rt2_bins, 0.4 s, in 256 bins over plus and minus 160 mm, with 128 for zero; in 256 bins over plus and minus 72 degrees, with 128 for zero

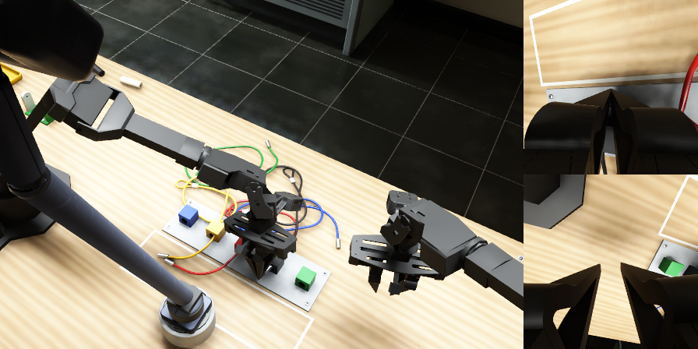R 173 -296 119, 0 1 -100, -30 95 1, 23. L 143 -74 24, -27 -23 -94, 19 94 -29, 0. Camera -313 -285 893, 59 28 -75, 47 -88 3

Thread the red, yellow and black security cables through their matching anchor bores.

0 128 128 128 128 128 128 166 129 128 128 128 128 128 166
